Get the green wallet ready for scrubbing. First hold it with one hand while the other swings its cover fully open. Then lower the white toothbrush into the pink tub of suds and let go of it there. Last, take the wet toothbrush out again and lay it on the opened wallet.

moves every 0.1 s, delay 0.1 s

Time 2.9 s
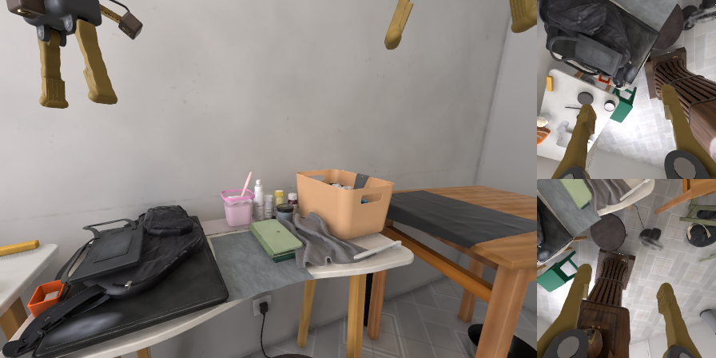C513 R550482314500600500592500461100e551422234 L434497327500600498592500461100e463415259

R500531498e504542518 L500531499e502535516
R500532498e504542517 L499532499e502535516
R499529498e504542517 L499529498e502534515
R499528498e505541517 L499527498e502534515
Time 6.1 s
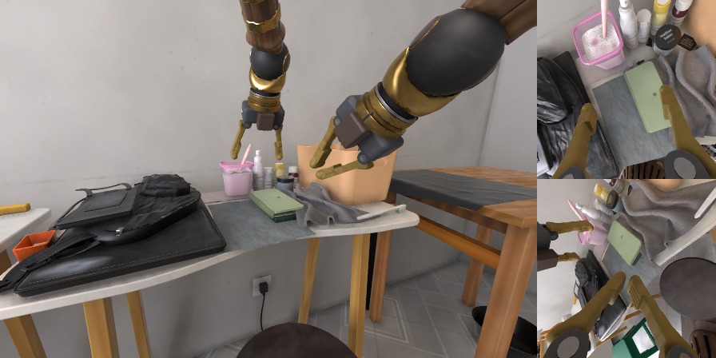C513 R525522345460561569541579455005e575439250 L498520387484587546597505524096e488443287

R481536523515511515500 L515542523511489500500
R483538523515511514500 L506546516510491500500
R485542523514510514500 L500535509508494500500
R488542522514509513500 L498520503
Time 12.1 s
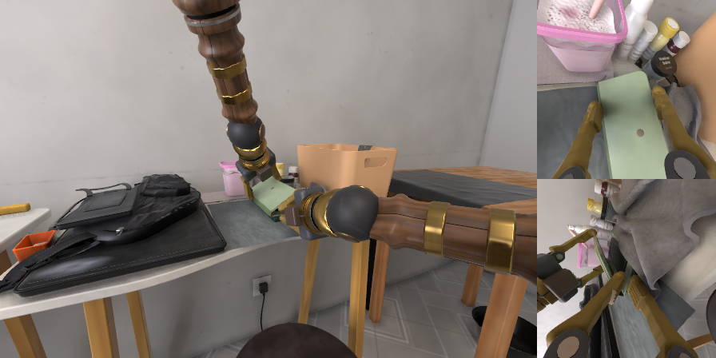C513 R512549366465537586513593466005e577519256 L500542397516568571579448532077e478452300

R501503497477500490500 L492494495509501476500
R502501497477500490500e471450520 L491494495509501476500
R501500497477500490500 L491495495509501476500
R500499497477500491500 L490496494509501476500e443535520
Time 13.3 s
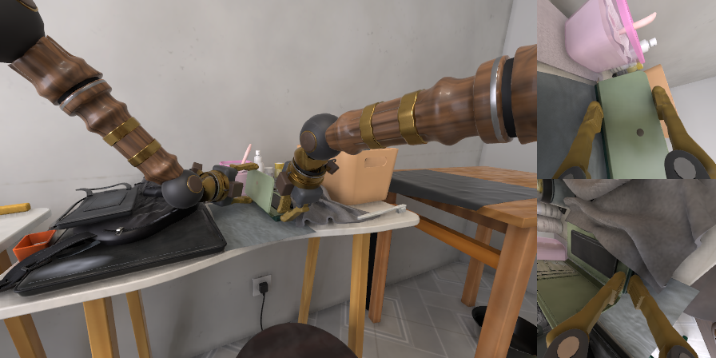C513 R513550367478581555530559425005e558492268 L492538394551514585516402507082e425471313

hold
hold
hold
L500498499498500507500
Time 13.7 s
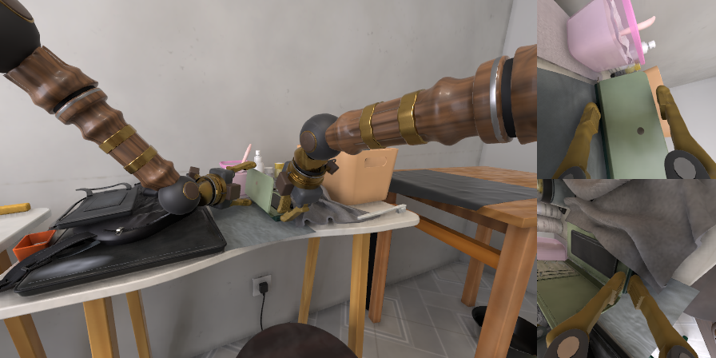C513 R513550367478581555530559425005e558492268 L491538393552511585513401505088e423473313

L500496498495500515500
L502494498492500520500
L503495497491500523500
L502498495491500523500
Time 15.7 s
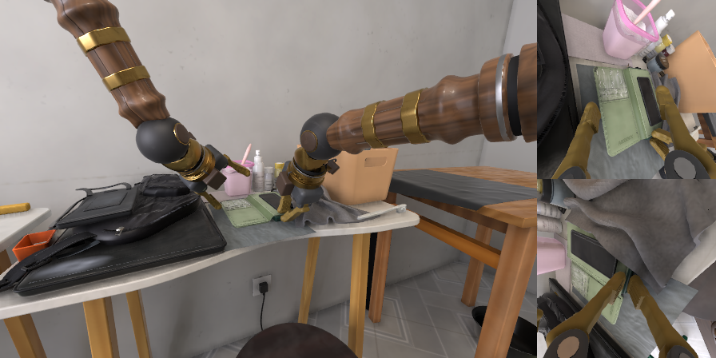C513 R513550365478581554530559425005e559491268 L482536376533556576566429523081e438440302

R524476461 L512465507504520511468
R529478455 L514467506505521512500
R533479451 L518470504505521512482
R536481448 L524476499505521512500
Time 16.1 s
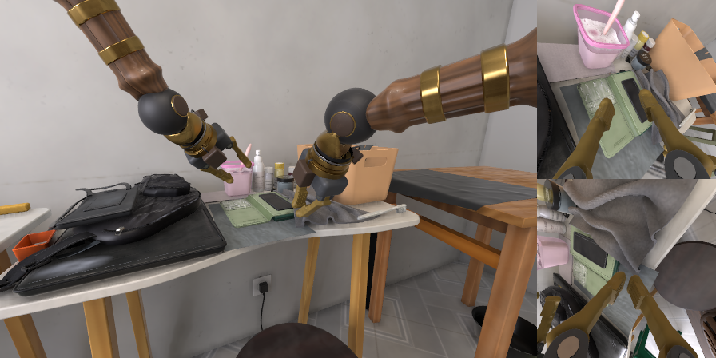C513 R521542354478581555530559425005e577483264 L487526379542557571578437504038e434435298

R537481448499500500540 L530483496505521512500
R537482448499500500540 L538491491505521512500
R537482447499500500540 L544497488505521512500
R537482447499500500531 L548501485504522511500
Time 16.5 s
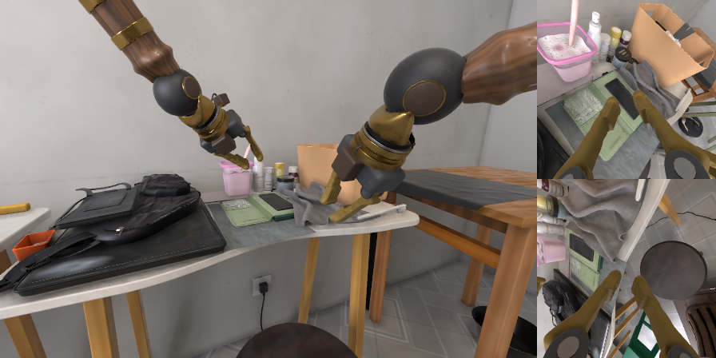C513 R533536338478580555530559425028e595476255 L497521378550560563584449481023e434433297

R537482447 L550502485504522511500
R537482447 L550502485504521511500
R537482447 L550503484505521512500
R537482447 L551503483505521512500
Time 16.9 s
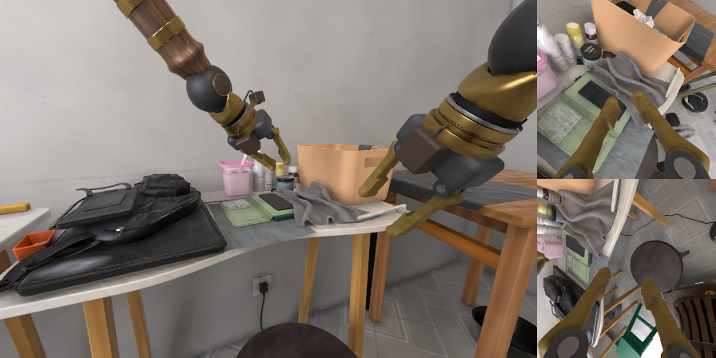C513 R545531321478581555530559425050e610471242 L513522374556564553583461459023e441435299

R535483450 L550504483505521511500
R524488464 L550503484504521511500
R513493479 L550503484504521511500
L549503484504521511500
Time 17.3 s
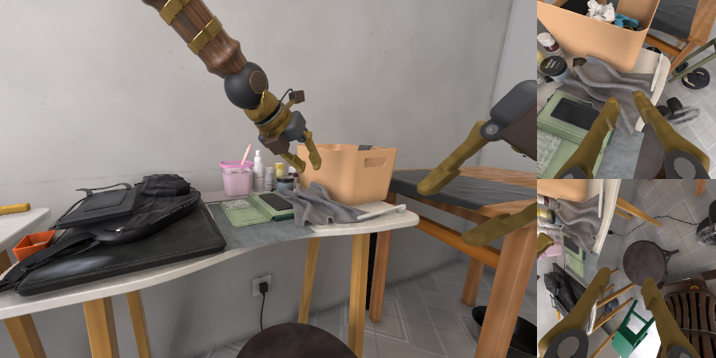C513 R555526307478581555530559425050e621468226 L529523369558569543575474439023e448439301

L549504484505521511500
R500499498 L548506485505521511500
L547511488505521511500
L545519493504520511500
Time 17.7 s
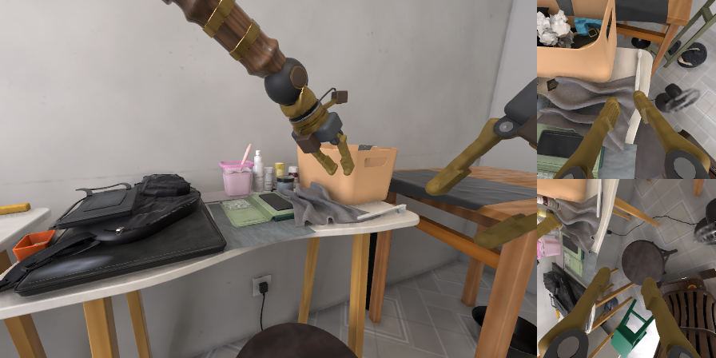C513 R556526306478581555530559425050e622467223 L545525365558575532561487422023e456446305

L542526498504519510500
L537532502504517508500
L530537503503514507500
L523538503503510505500
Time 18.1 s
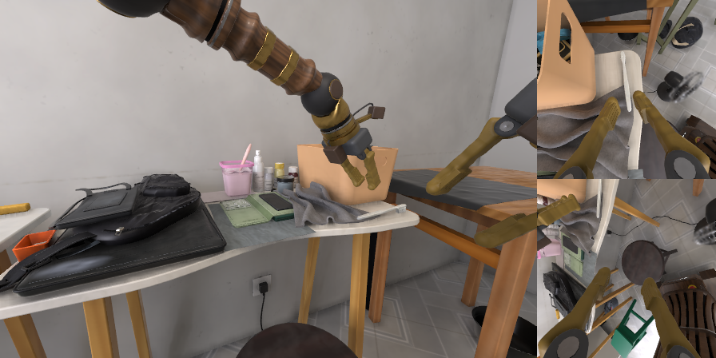C513 R556525306478581555530559425050e622467223 L559533365555580524544496410023e467461308

L516535501502507503500
L509524499
hold
L499503496501500500500
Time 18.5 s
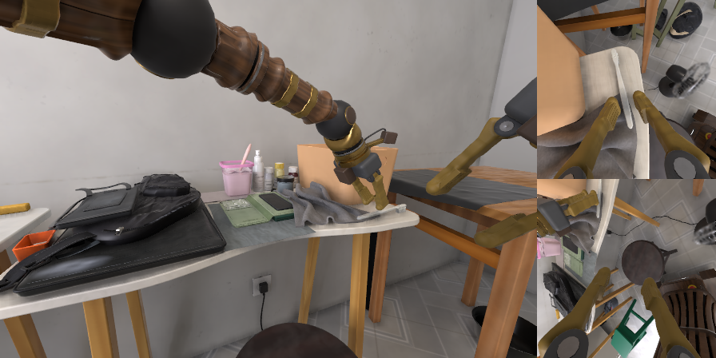C513 R556526306478581555530559425050e622467223 L565545367553582520537499407023e477476307

hold
hold
hold
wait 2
R499500498
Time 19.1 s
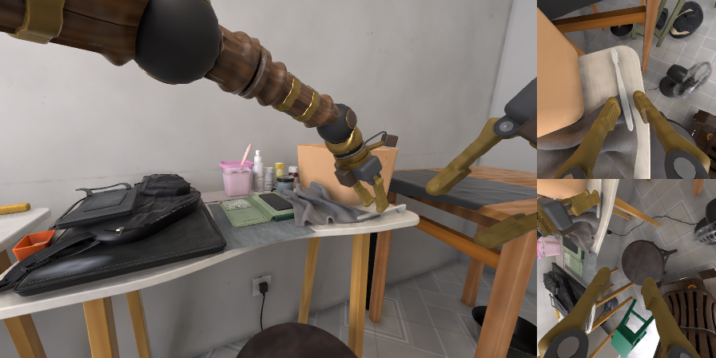C513 R556526306478581555530559425050e622467223 L565545367553582521537500407023e478477307

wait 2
L496503497
L495509499
R499500499 L495512499500499500500
L496512497
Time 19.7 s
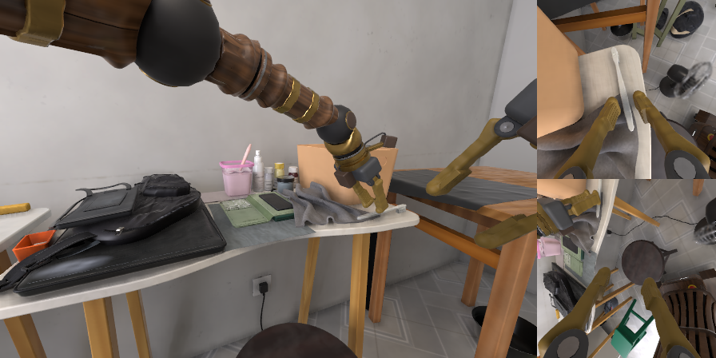C513 R556526306478581555530559425050e622467223 L565546368553582521537500407023e478479307

L496507495
hold
hold
L496498494501500500478
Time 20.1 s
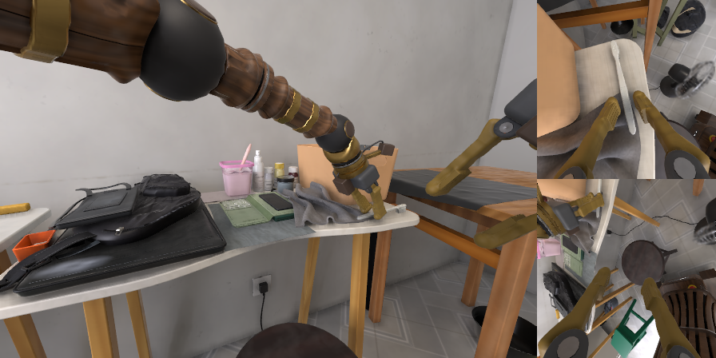C513 R556526306478581555530559425050e622467223 L565550369553582521538499407023e479482307

hold
hold
hold
hold
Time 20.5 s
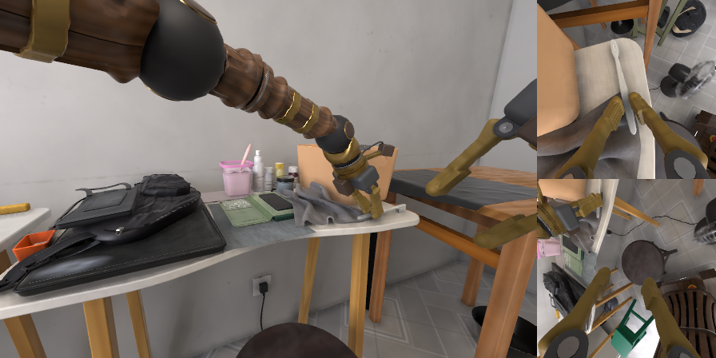C513 R556526306478581554530559425050e622467223 L565550369553582521537499407009e479482307

hold
L496488494
L494479494
L492470493
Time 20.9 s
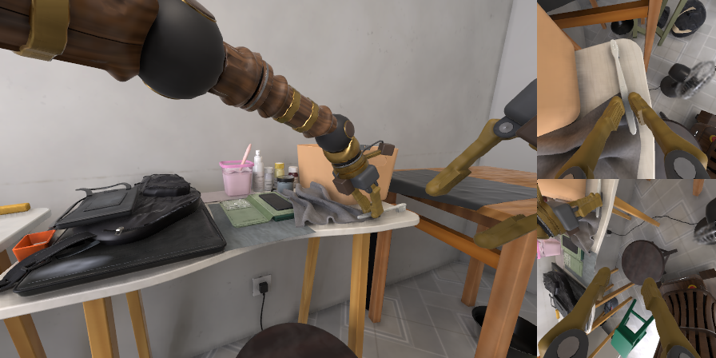C513 R556526306478581554530559425050e622467223 L565549369553582521538499407009e479481307

L491467492e498494502
L493474493
hold
hold
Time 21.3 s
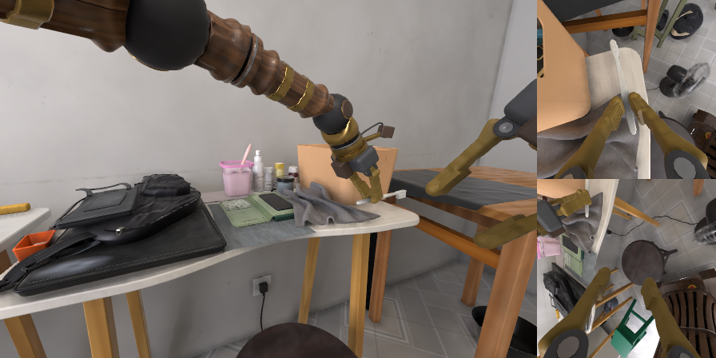C513 R556526306478581555530559425050e622467223 L563540368553582521538500407009e475474308

hold
hold
L489486493503503506500
L480475490506507512500
L473465488509509518500
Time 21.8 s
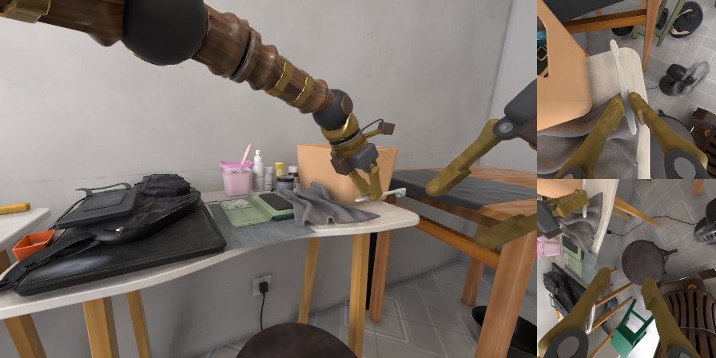C513 R556526306478581554530559425050e622467223 L562538367551583521536502407009e474472308

L471462487509510520500
L471462488509510521500
L470462488509510520500
L470462488509511520500
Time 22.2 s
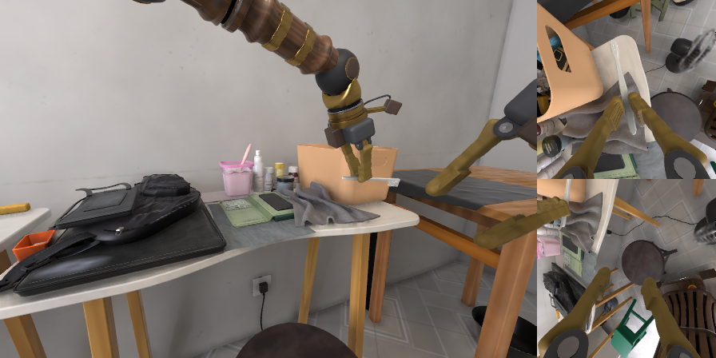C513 R556526306478581554530559425050e622467223 L553527364536590525524517404009e472459305

L470462489509511520500
L470465492509510521500
L470469496509510521500e508494492
L469475503509510521500
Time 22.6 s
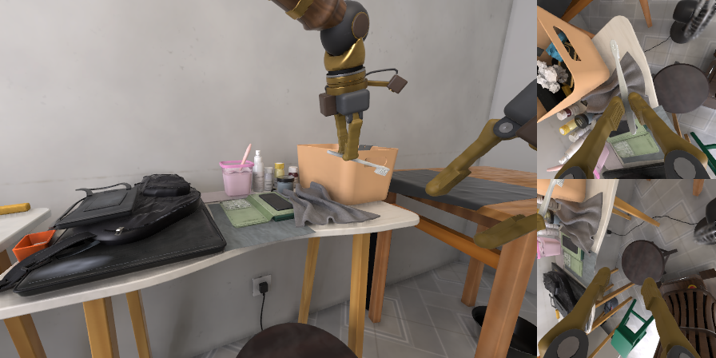C513 R556526306478581554530559425050e622467223 L544515362518593531506531405009e471447300

L468479509509511520500
L468484515510511520500
L468487517510511520500
L468488519510510520500
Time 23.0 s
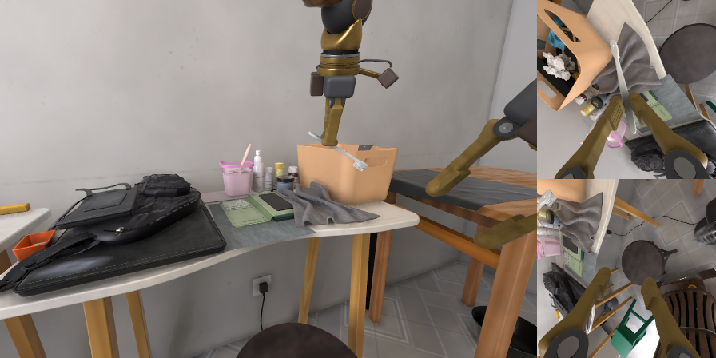C513 R556526306478581554530559425050e622467223 L534509365502592540487540409009e470442298

L467489520510510520500
L468489521510510521500
L467489521509510521500
L468488520509510520500
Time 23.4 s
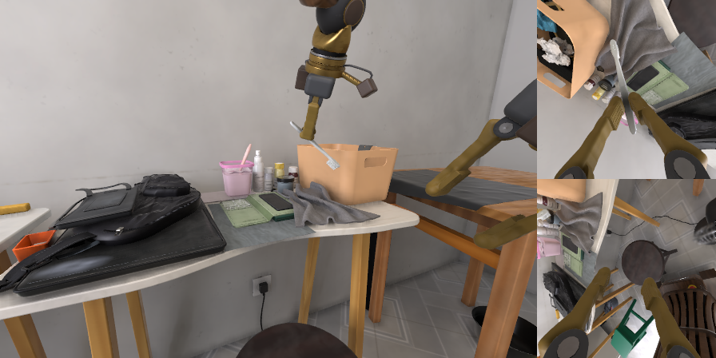C513 R556526306478581554530559425050e622467223 L524506373487586550467544416009e471441296

L468488520509511520500e505514507
L468489520510511520500e504514508
L468489521510511520500
L469489521510511520500
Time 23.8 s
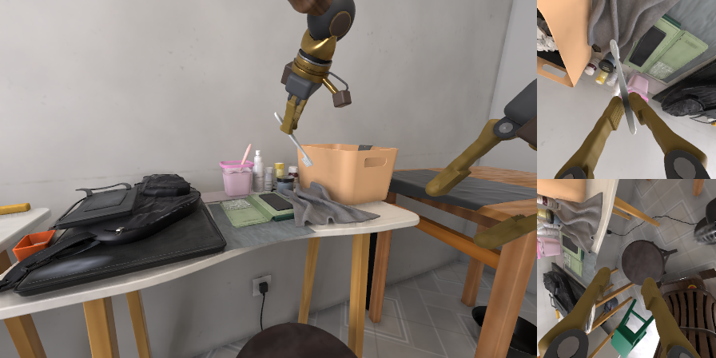C513 R556526306478581554530559425050e622467223 L514502380475576561448542426009e471439295

L469488520510511520500
L469488520509510520500
L469488520509510520500
L469488520509510520500
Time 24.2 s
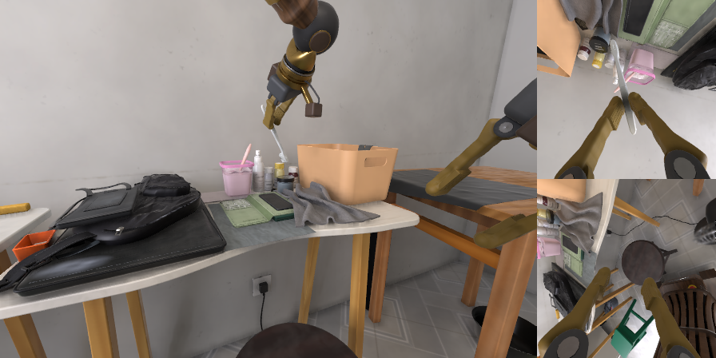C513 R556526306478581555530559425050e622467223 L504499388468562572431536438009e469438295

L470488520510511520500
L471489520510511520500
L473491521510511520500e503517512
L476495522509510520500
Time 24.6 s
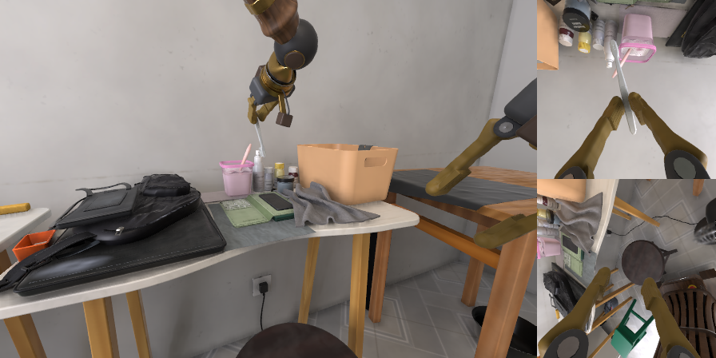C513 R556526306478581555530559425050e622467223 L495495395465546581417525450009e469436294

L479499523509510520500
L482504524509510520500
L487506523509510518500
L492506516506507513500
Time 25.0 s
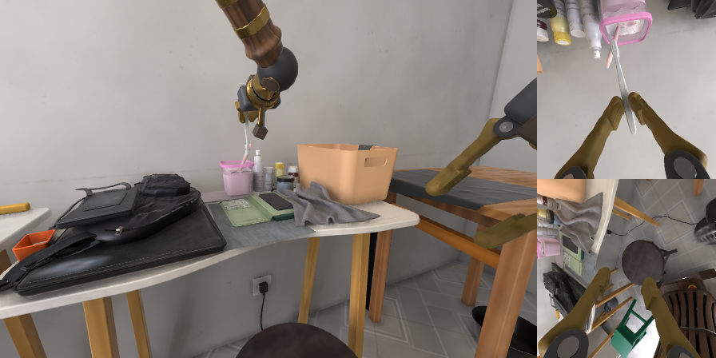C513 R556526306478581555530559425050e622467223 L488495403466530589408509462009e469438295

L495503508504504507500
hold
hold
hold
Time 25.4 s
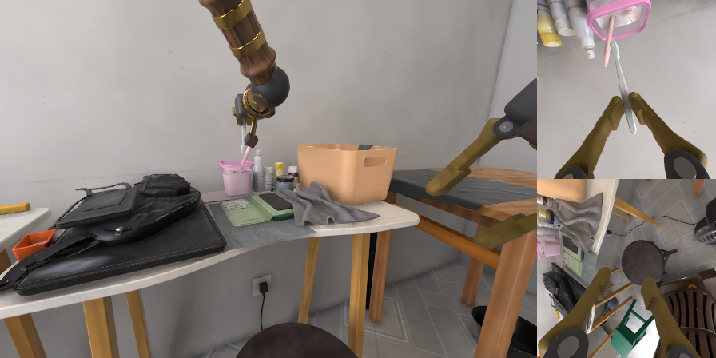C513 R556526306478581555530559425050e622467223 L487496407468523592406503467009e471442297

hold
L499516499
L499533501e506537519
L498548501e507546522
L497551501500501500500
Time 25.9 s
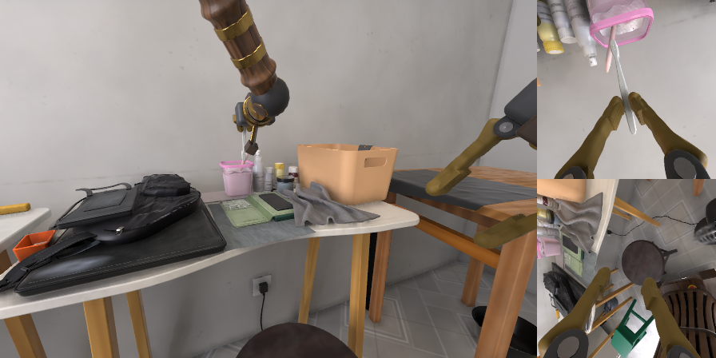C513 R556526306478581555530559425050e622467224 L487503408468523592406503467009e472445298

L497547500
L498541500
L499533499
L498524499500500500540
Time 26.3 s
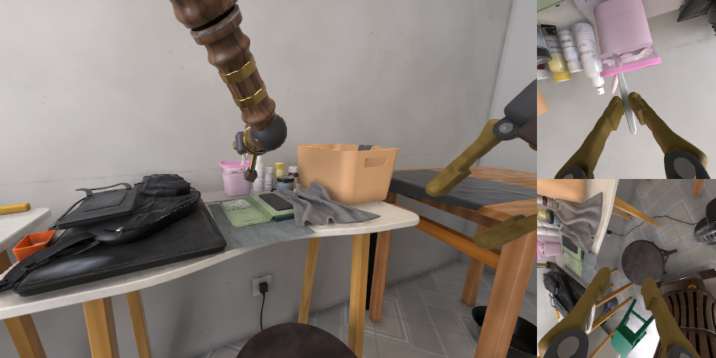C513 R556526306478581555530559425050e622467223 L487518409469523592406503467009e474455303

L498514498500500500540
L498506498500500500540
L499502498500500500537
hold
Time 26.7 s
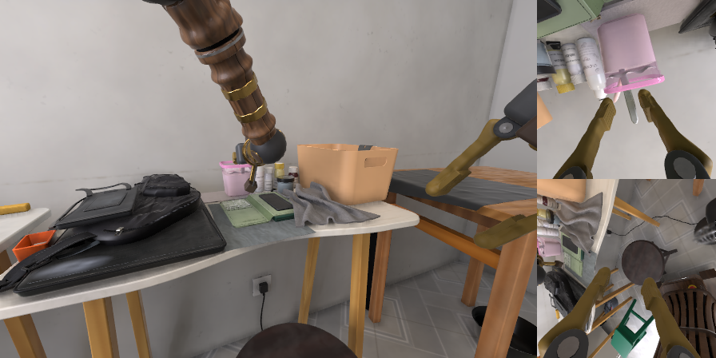C513 R556526306478581555530559425050e622467223 L486523409469523592406503467048e475460304

hold
L499499496
L501498491
L504496485
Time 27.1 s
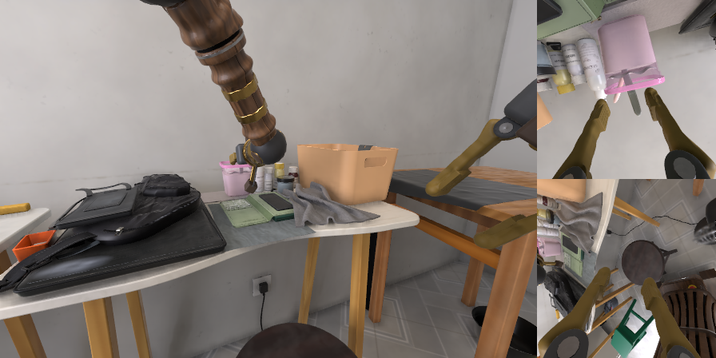C513 R556526306478581555530559425050e622467223 L486523409469523592406503467056e475460304

L506495479
L507496476
L504497481
L502498488
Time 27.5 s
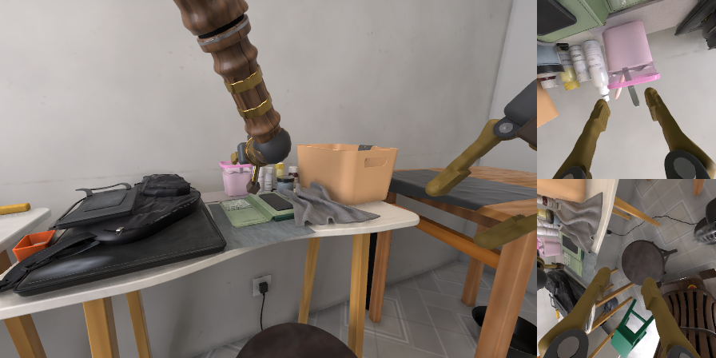C513 R556526306478581554530559425050e622467223 L488522403469523592405503467056e477456302

hold
hold
hold
L495500502507502500500e500524510
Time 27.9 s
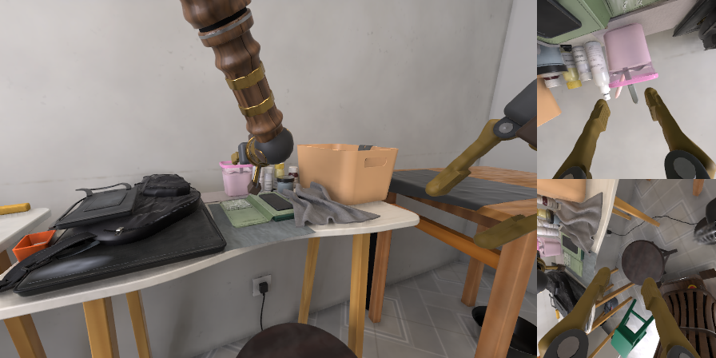C513 R556526306478581554530559425050e622467223 L489522401469523592406503467056e478455301

L491500505515504501500e501532512
L487501507521505501500
L487500508522505501500
L489499510517504501500
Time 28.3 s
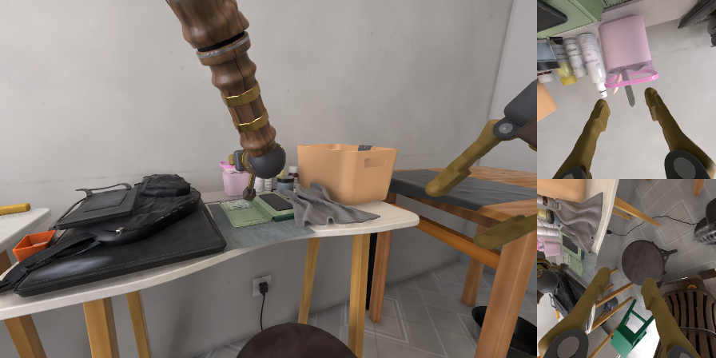C513 R556526306478581555530559425050e622467223 L486523404472508596404507471056e478459303

L492499511510503500500
L494499509
hold
hold
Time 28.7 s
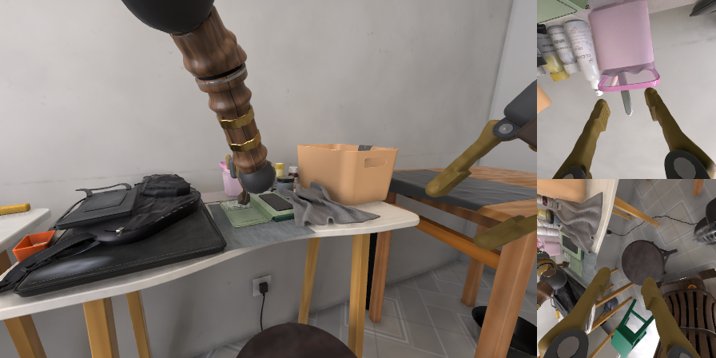C513 R556526306478581554530559425050e622468223 L484523407475497597404510475056e478466305

L499499498500500500460
L499499498500500500460
L499499498500500500460
L499499498500500500467
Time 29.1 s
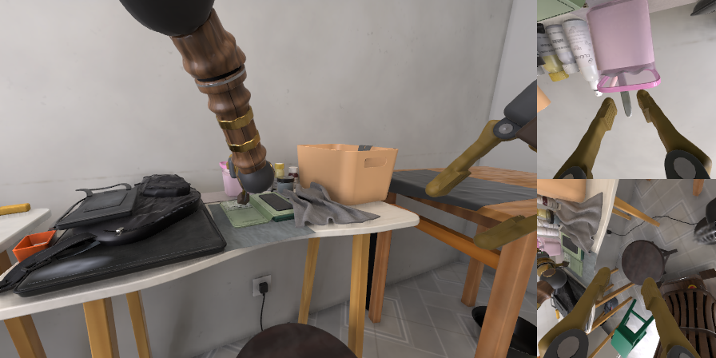C513 R556526306478581555530559425050e622467223 L484523408475497597404510476024e478466305

hold
hold
hold
hold
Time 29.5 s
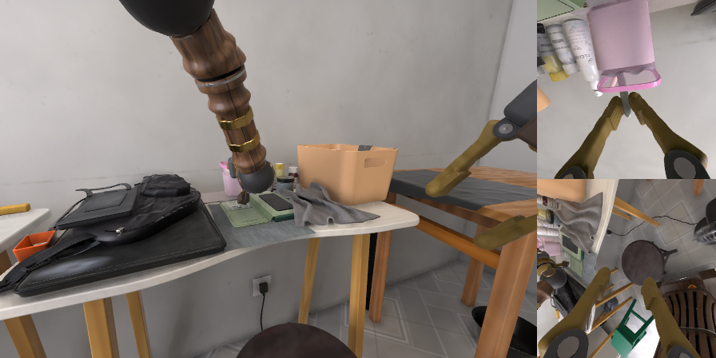C513 R556526306478581555530559425050e622467223 L484523408475497597404510476010e478466305

L500486490
L501473482
L503459474
L503453470e501465485
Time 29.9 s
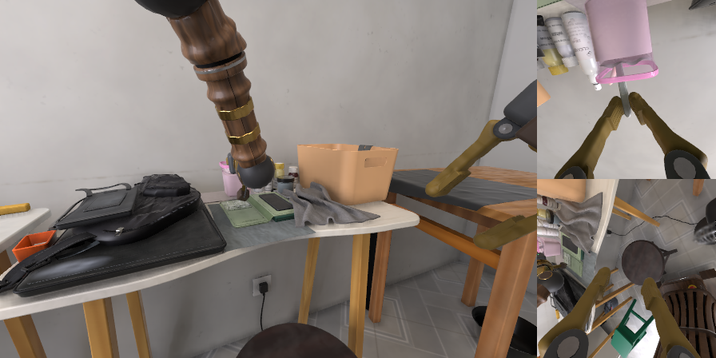C513 R556526306478581554530559425050e622467223 L484518405476497597403509476010e478463304

L502448471501498498500e499464483
L501445473502497496500e497465482
R499499498 L502446478503495491500e497472485
L503453482504493487500
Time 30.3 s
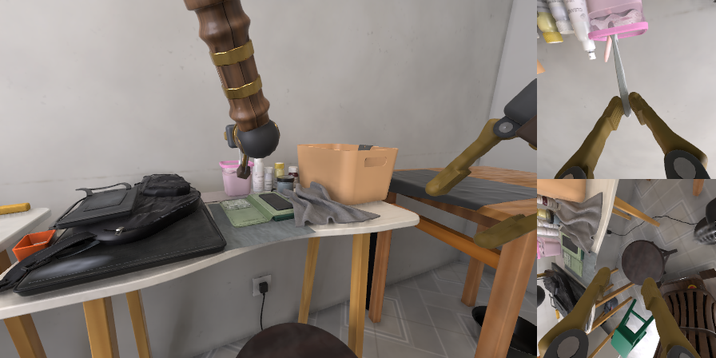C513 R556526306478581554530559425050e622467223 L485502396474497596404512474010e478446296

L505469486505491483500
L507485489505490481500
L509498490506489480500
L510506490506489479500
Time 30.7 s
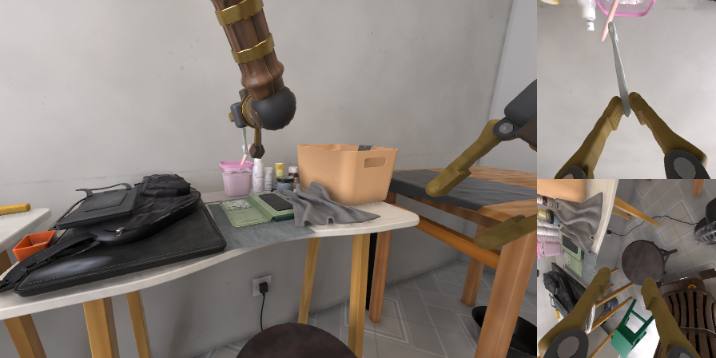C513 R556526306478581554530559425050e622467223 L487492392464498593411531467010e477439291

L511509490506489479500
L512510490506489479500
L511511490506489479500
L511511489506489478500
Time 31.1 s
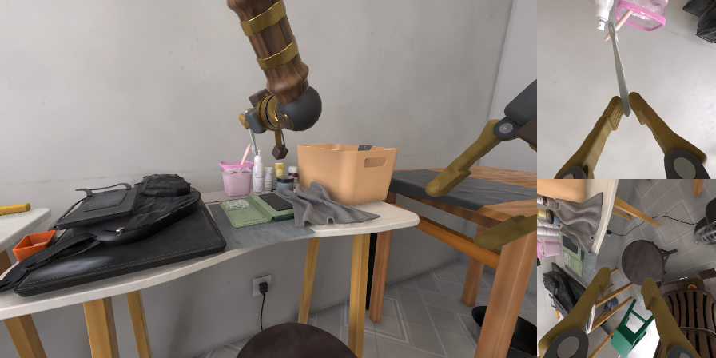C513 R556526306478581555530559425050e622467223 L491495390453502588426553459010e480443293

L511511489506489478500
L511510489506489478500e507531514
L511511489505489479500
L511511489505489479500
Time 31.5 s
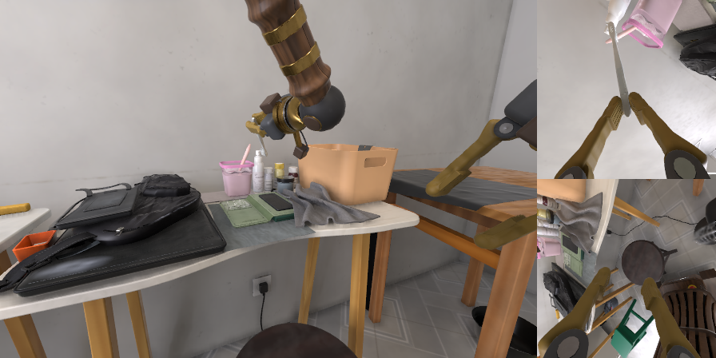C513 R556526306478581555530559425050e622467223 L495499387443509582446572455010e483447294

L510511488506489479500
L511511488506489479500
L511511488506489479500
L511511488506489478500
